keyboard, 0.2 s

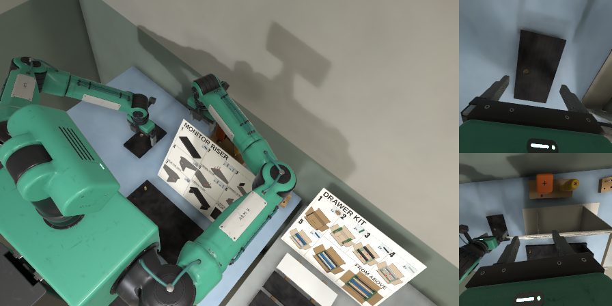R 50 1069 721, 1 100 4, 83 1 -56, 70. L -189 1322 804, 1 100 0, 81 -1 -59, 110. Base. Camera 1378, 12 86 49, 99 -14 0

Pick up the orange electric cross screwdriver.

R> d36 f13 w26 k1 e3
